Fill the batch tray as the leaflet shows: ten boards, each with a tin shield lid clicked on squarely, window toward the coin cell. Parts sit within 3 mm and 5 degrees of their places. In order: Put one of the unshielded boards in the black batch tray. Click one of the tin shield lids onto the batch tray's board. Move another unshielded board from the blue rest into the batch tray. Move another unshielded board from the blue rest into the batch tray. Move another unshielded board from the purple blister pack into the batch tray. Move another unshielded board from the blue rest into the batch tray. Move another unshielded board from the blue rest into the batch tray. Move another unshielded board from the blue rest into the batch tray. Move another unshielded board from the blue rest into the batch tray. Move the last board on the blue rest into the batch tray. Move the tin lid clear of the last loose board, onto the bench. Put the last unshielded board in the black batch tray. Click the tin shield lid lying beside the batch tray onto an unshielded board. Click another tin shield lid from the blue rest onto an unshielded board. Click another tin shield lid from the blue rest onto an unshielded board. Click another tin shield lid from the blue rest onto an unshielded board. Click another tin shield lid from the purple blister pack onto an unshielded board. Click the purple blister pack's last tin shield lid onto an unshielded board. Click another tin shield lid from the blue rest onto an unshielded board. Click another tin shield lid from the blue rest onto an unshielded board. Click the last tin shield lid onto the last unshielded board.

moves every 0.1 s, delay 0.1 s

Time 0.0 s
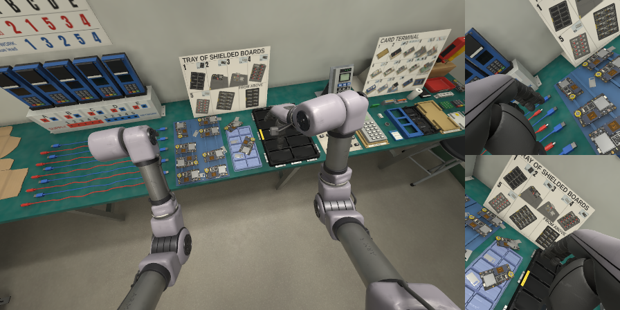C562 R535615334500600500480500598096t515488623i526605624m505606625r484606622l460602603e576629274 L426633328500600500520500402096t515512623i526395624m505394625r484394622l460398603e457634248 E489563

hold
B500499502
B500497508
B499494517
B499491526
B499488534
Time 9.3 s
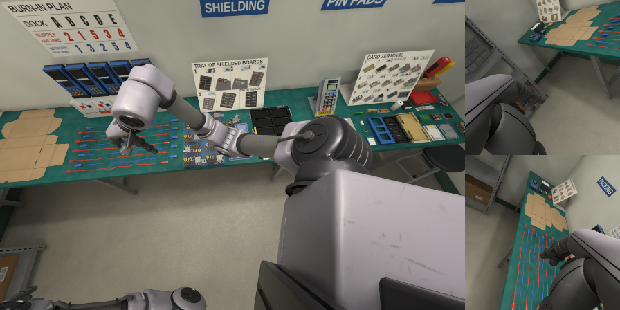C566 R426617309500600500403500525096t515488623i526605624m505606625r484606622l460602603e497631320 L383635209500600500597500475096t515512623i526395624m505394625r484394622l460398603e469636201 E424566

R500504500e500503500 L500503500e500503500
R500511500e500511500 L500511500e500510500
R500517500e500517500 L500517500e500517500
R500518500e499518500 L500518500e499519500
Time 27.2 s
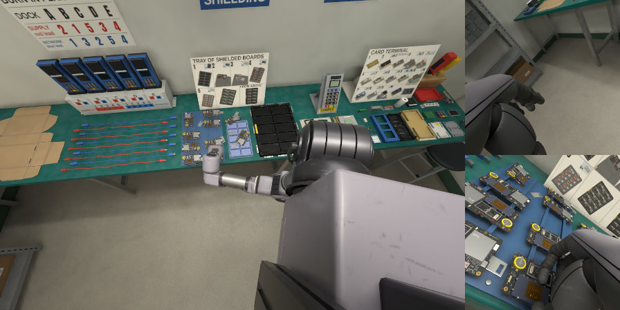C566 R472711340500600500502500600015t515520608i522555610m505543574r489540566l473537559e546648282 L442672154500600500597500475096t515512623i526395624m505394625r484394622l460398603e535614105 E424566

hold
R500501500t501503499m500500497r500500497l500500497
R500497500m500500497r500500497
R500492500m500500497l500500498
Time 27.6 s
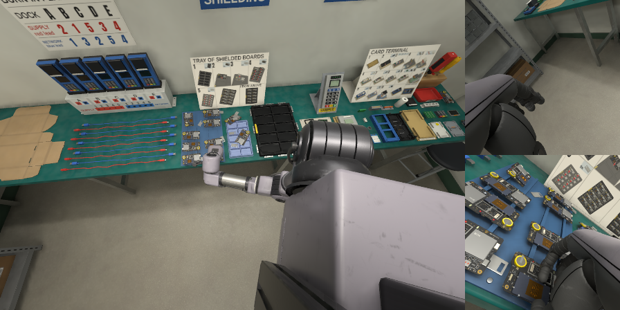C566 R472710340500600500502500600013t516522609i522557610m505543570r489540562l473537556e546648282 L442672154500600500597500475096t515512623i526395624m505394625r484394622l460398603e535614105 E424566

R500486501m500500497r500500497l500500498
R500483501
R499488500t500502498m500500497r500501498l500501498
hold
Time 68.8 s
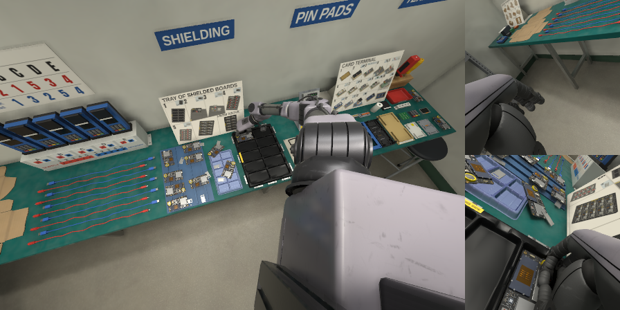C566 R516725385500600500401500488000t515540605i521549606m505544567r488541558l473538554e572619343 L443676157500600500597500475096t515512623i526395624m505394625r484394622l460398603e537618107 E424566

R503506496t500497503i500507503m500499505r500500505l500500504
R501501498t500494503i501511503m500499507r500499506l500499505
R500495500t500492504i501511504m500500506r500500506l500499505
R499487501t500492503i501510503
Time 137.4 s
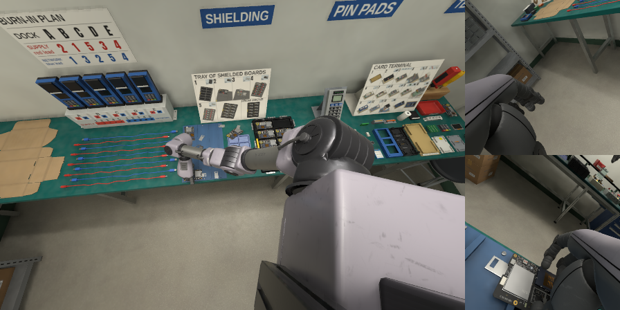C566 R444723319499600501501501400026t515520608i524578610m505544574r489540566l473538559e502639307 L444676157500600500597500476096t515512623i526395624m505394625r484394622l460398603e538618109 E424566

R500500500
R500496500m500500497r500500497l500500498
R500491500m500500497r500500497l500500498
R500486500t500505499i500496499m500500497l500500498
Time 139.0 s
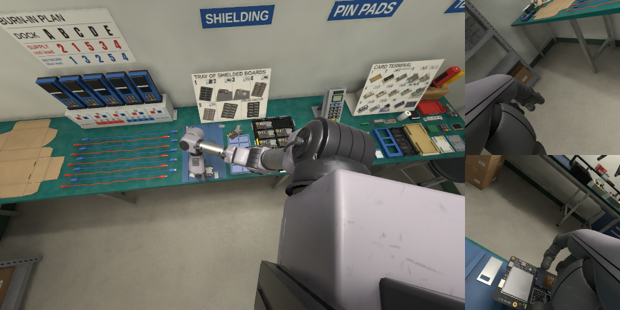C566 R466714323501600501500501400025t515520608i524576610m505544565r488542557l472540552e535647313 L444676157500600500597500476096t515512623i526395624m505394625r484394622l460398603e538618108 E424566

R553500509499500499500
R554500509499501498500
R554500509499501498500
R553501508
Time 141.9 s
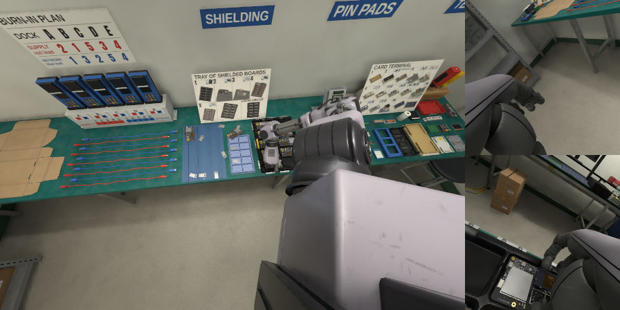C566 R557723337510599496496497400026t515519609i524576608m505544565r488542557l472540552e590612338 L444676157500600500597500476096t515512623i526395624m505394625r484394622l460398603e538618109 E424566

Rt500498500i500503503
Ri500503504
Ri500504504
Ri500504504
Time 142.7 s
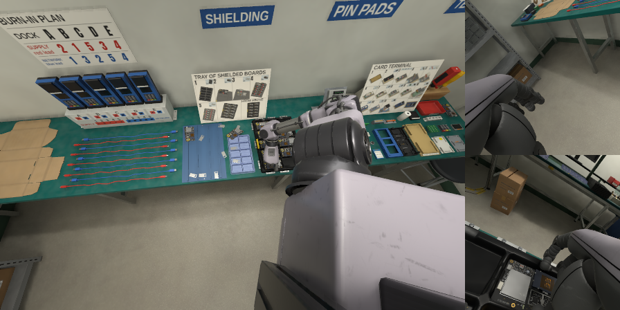C565 R557721337510599496496497400030t514517609i524580614m505544565r488542557l472540552e591607341 L444676157500600500597500476096t515512623i526395624m505394625r484394622l460398603e538618108 E424566

R482467501502500504500t501498500i500498497m500499504r500499504l500499503
R471470501502500505500i500496496m500500506r500499505l500498505
R465479500502500506500m500500506r500499506l500498505
R470491499501500505500m500500505r500499505l500499504
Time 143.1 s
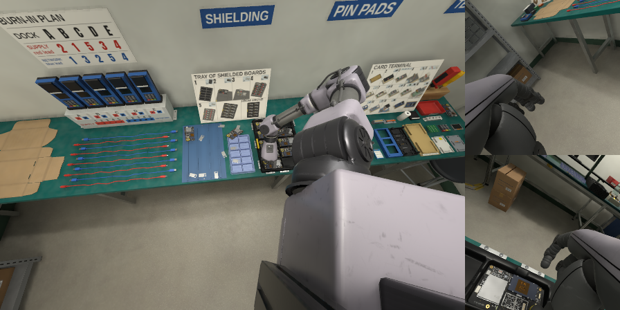C566 R547709338505600500496500400030t515515609i524578611m505543570r489541562l473538556e583591354 L444676157500600500597500476096t515512623i526395624m505394625r484394622l460398603e538618109 E424566

R481501499500500504500l500500503
R491504500m500500502
R497502500
R500500501501500500500m500500501
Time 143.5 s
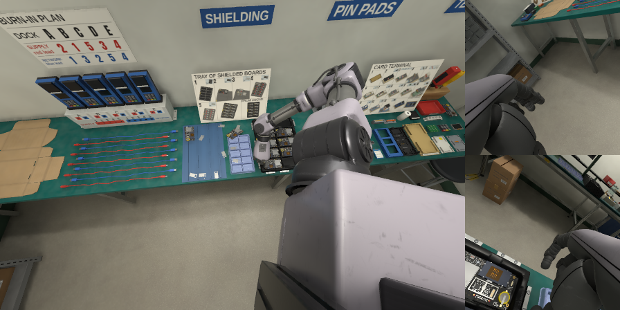C566 R540708337500600501496501400030t515515609i524578610m505543573r489540566l473538559e584595353 L444676157500600500597500476096t515512623i526395624m505394625r484394622l460398603e538618109 E424566

R500500500
R500500500500500500500
B501499499
B506495490
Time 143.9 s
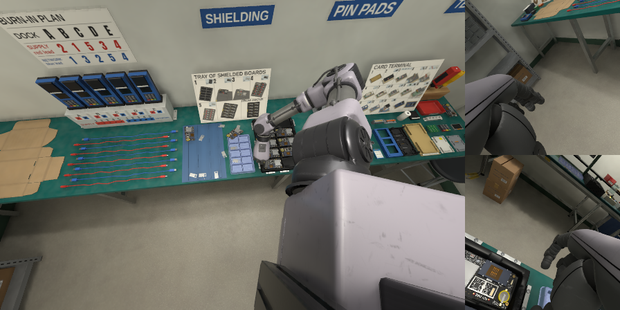C566 R540708337500600501496501400030t515515609i524578610m505543574r489540566l473538559e584594353 L444676157500600500597500476096t515512623i526395624m505394625r484394622l460398603e538618109 E424566

B514487475
B524477458
B532469445
B537464436
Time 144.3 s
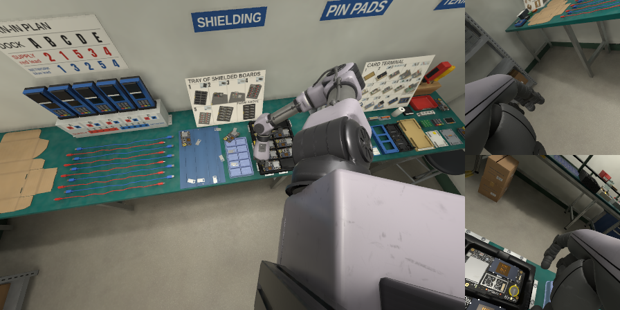C566 R540709342500600501492501400030t515515609i524578610m505543574r489540566l473538559e585595357 L438677165500600500596500473096t515512623i526395624m505394625r484394622l460398603e525619116 E424566

B538462433
B536465437
R502500499 B532469444
B524477458
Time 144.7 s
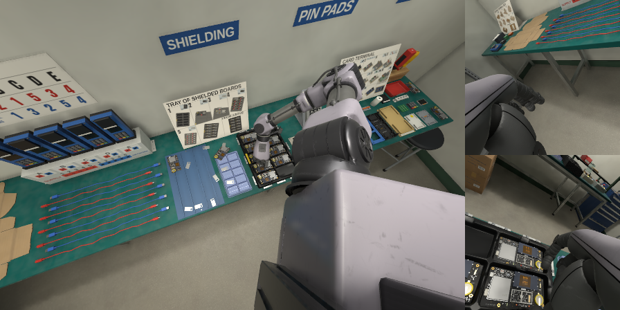C566 R539712340500600501491501400030t515515609i524578610m505543574r489540566l473538559e585598354 L436680163500600500596500472096t515512623i526395624m505394625r484394622l460398603e524622113 E424566

B515486475
hold
hold
hold
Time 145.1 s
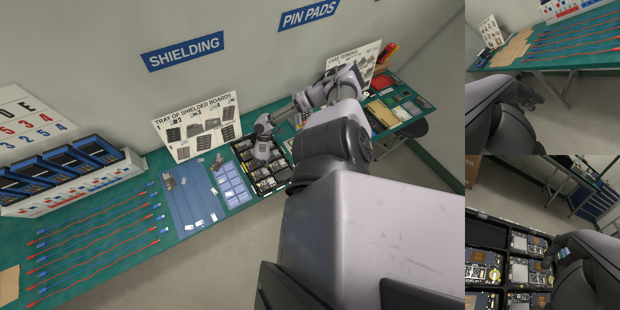C565 R539707338500600501495501400030t515515609i524578610m505543574r489540566l473538559e584593353 L442675158500600500597500475096t515512623i526395624m505394625r484394622l460398603e536617109 E424566

hold
hold
hold
hold
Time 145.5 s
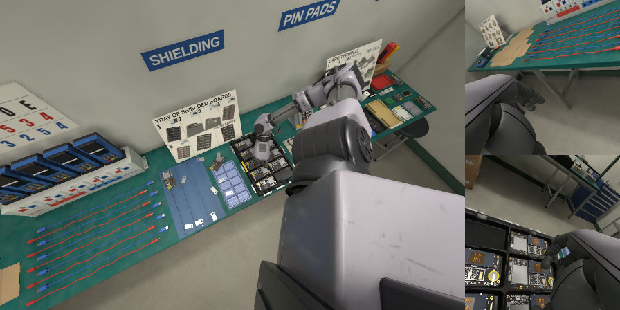C565 R540707338500600501495501400030t515515609i524578610m505543574r489540566l473538559e584593353 L442675158500600500597500475096t515512623i526395624m505394625r484394622l460398603e536617109 E424566

hold
R490498498500503500500t500501500i500499500
R479496496500506500500
R465496493500509500500
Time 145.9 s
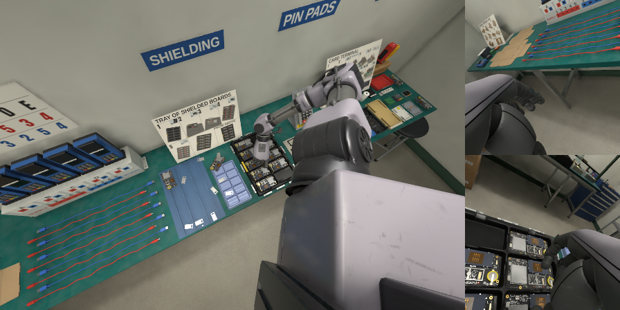C565 R537706338500600501492501400030t515515609i524577610m505543574r489540566l473538559e583594353 L443675158500600500597500475096t515512623i526395624m505394625r484394622l460398603e536617109 E424566

R453497491500512501500
R447499490500513501500
R445500490499514501500
R445500489499515501500
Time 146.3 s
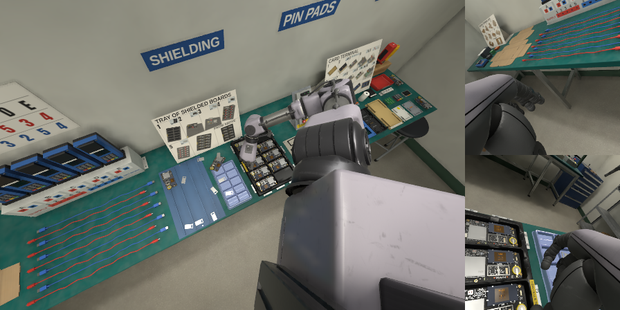C565 R517705334500600501475501403029t515516609i524577610m505543574r489540566l473538559e582610345 L442675158500600500597500475096t515512623i526395624m505394625r484394622l460398603e536617109 E424566

R444501489500515501500
R446501489500514500500
R445501489500514500500
R446502490500514501500
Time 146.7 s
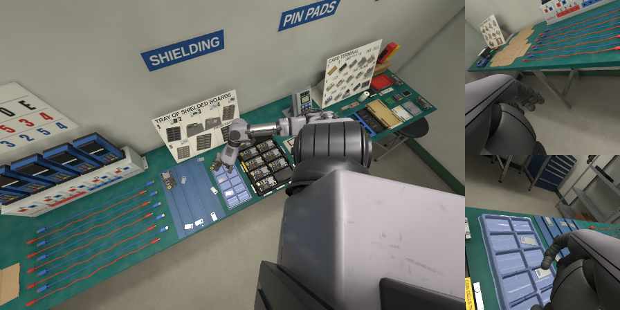C565 R493705330500600499454499411029t515516609i524577610m505543574r489540566l473538559e572630331 L442675158500600500597500475096t515512623i526395624m505394625r484394622l460398603e536617109 E424566

R446502490500514501500
R445502490500514501500
R445503490501514501500
R447503490501514500500
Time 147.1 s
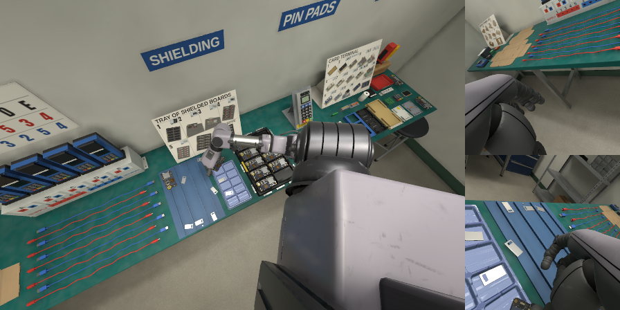C565 R469706326499600499437498422029t515516609i524577610m505543574r489540566l473538559e554643318 L442675158500600500597500475096t515512623i526395624m505394625r484394622l460398603e536617109 E424566

R446504489500515500500
R444504489500515501500
R445505490500514501500
R447506490501514501500
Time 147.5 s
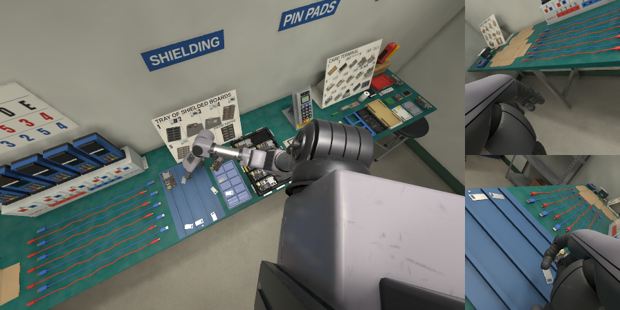C565 R445708321499600498422498438029t515516609i524577610m505543574r489540566l473538559e533648306 L442675158500600500597500475096t515512623i526395624m505394625r484394622l460398603e536617110 E424566

R447506491501514501500
R447508490500514501500
R451510491500513501500
R462512493501510500500
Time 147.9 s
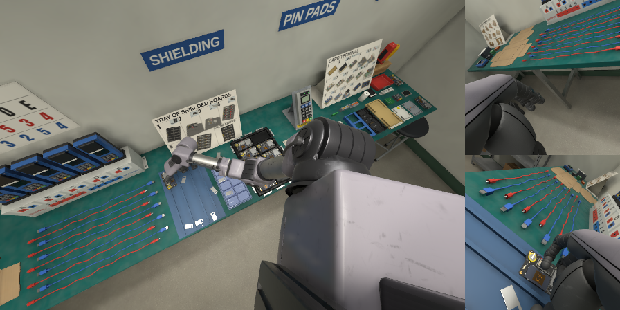C565 R423711317498600497411497455029t515516609i524577610m505543574r489540566l473538559e513645297 L442675158500600500597500475096t515512623i526395624m505394625r484394622l460398603e536617110 E424566

R476512496501507500500
R490509499
R499505501501501501500
hold
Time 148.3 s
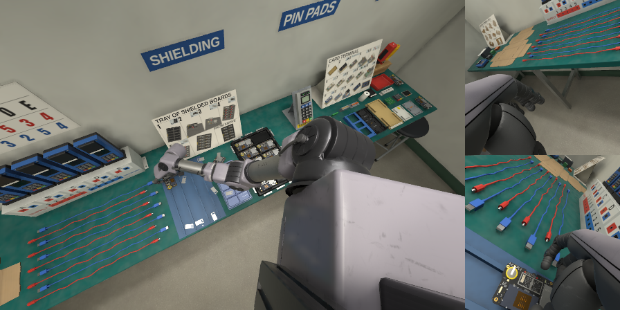C565 R413715315498600498407498463029t515516609i524577610m505543574r489540566l473538559e506643296 L442675158500600500597500475096t515512623i526395624m505394625r484394622l460398603e536617109 E424566

hold
R500506501
R501512502
R501512501
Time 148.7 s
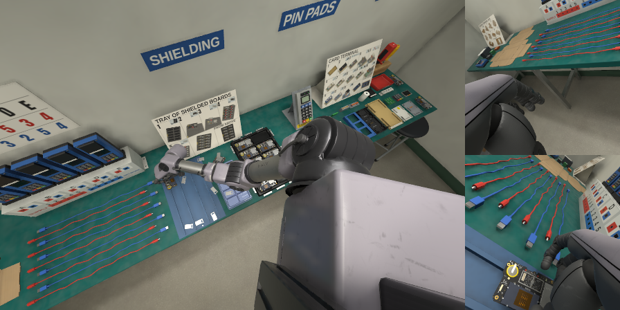C565 R414717315498600499407497463029t515516609i524577610m505543574r489540566l473538559e505642296 L442675158500600500597500475096t515512623i526395624m505394625r484394622l460398603e536617109 E424566

R501510501501500500500
R500508500
R500506500
hold
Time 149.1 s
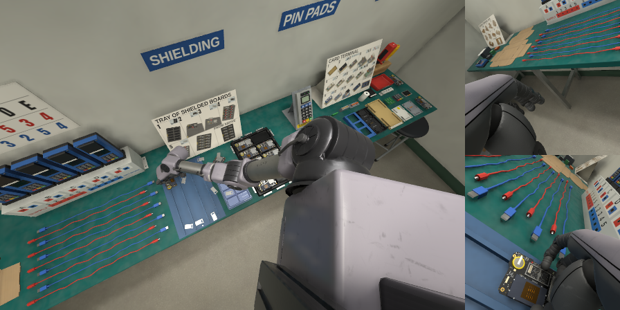C565 R414721316498600499407498463029t515516609i524577610m505543574r489540566l473538559e503642296 L442675158500600500597500475096t515512623i526395624m505394625r484394622l460398603e536617109 E424566

hold
R500500500
hold
hold
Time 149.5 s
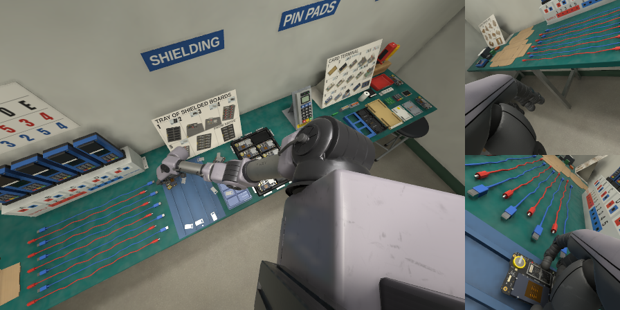C565 R414721316498600499407498463029t515516609i524577610m505543574r489540566l473538559e503642296 L442675158500600500597500475096t515512623i526395624m505394625r484394622l460398603e536617109 E424566

hold
R500500499
hold
hold
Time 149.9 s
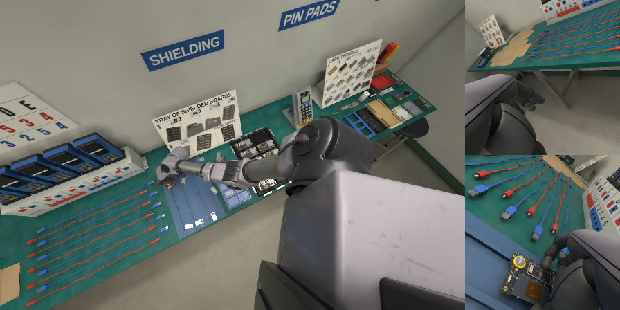C565 R414721315498600499407498463029t515516609i524577610m505543574r489540566l473538559e503642296 L442675158500600500597500475096t515512623i526395624m505394625r484394622l460398603e536617109 E424566

hold
Rt500502500i500497500
Rt500504500i500496500
Ri499495500
Rt500504500i500499500
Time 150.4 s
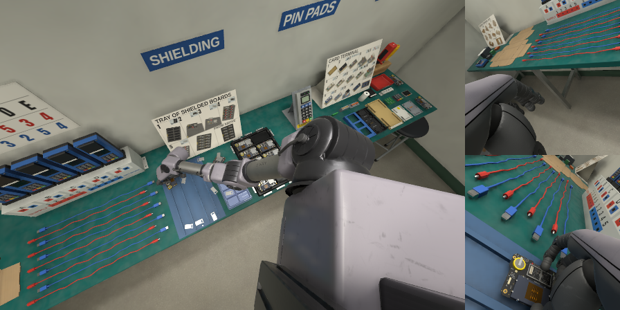C565 R414721315498600499407498463026t515518609i523575610m505543574r489540566l473538559e503642296 L442675158500600500597500475096t515512623i526395624m505394625r484394622l460398603e536617109 E424566

R500501500t500504499i500497499m500500499
Rt501505498i500496498m500500497r500500497l500500497
R500498500
R500494500m500500497r500500497
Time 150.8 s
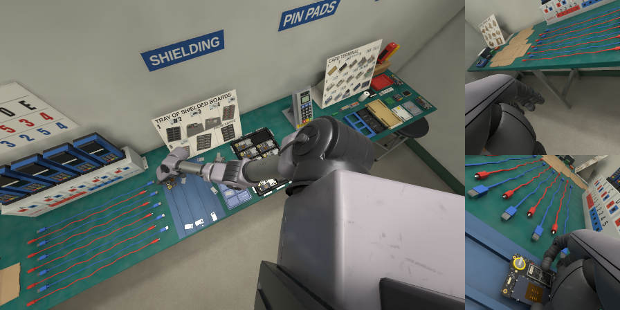C565 R414721315498600499407498463026t515518608i523575610m505543572r489540563l473538557e504642296 L442675158500600500597500475096t515512623i526395624m505394625r484394622l460398603e536617109 E424566

R500488500m500500497r500500497l500500498
R500484500
R500486500m500500497r500500497l500500498
R500493500
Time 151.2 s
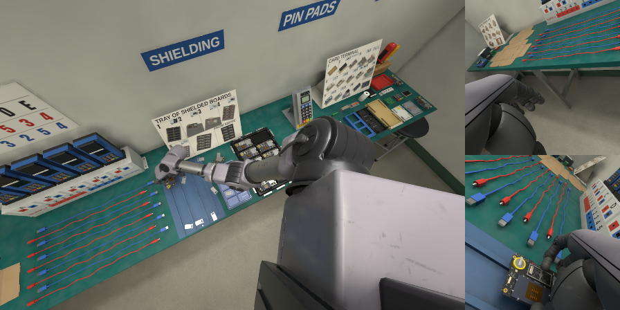C565 R414716315498600500407498463026t516518608i523575610m505543568r489540560l473538555e506643295 L442675158500600500597500475096t515512623i526395624m505394625r484394622l460398603e536617109 E424566

Rt500505500m500500497r500501498l500501498
hold
hold
R508498504500503500500m500501498r500501499l500501499
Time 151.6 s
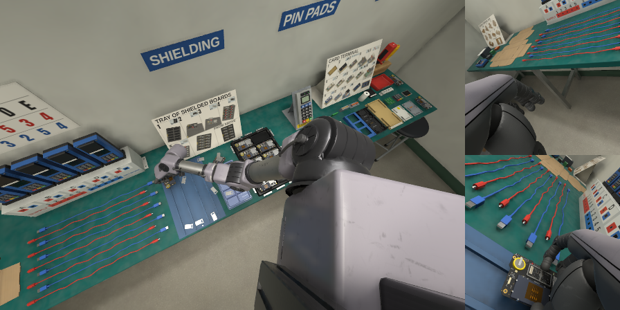C565 R414715315498600499407498463026t515518609i523575610m505543566r488541558l473539553e506643295 L442675158500600500597500475096t515512623i526395624m505394625r484394622l460398603e536617109 E424566

R518496509500507500500
R532496516499511500500
R540497521499514500500
R544498523500516500500
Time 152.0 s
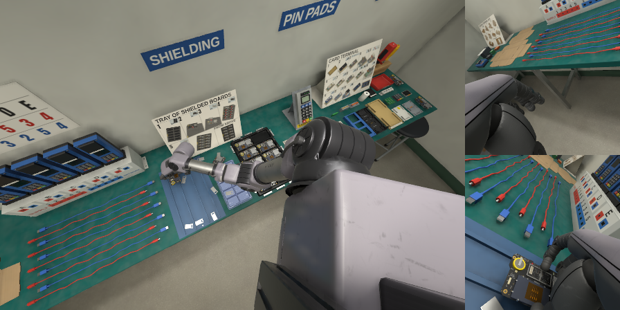C565 R426713322498600499403498477026t515518609i523575610m505544564r488542557l472539552e521648296 L442675158500600500597500475096t515512623i526395624m505394625r484394622l460398603e535617109 E424566

R547499524500517500500
R548499525500518500500
R548499525500518500500
R547500524500517500500
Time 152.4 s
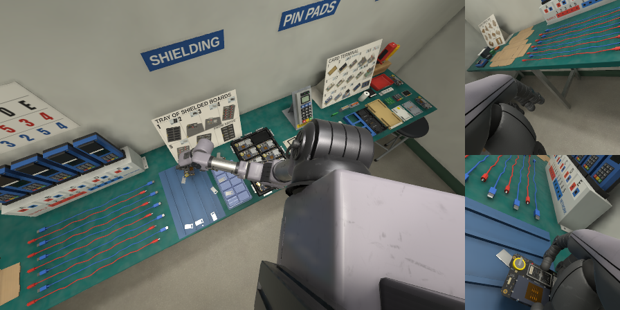C565 R446712332497600500400497503026t515518609i523575610m505544564r488542557l472539552e544650300 L442675158500600500597500475096t515512623i526395624m505394625r484394622l460398603e535617109 E424566

R546501524500517499500
R547500525500518499500
R547500525500517500500
R546501524500517500500
